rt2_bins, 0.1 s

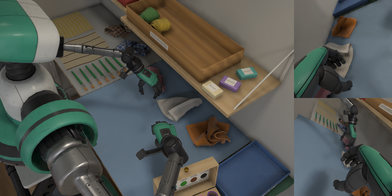R 340 -202 205, 10 24 -97, 38 89 26, 52, tips 15 13 124, 21 80 125, 4 81 125, -13 81 121, -28 83 109. L 499 85 103, 0 0 -100, -58 81 0, 48, tips 16 -16 125, 21 -79 125, 4 -79 125, -12 -79 122, -28 -81 109. Base. Camera -26 -653 1092, 38 55 -75, 83 -56 1

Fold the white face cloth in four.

0 128 128 128 128 128 128 117 128 128 128 128 128 128 128 128 128 128 128 128 128 128 128 138 125 122 128 128 128 141 127 132 129 128 127 128 128 129 128 128 128 128 128 128 128 128 128 128
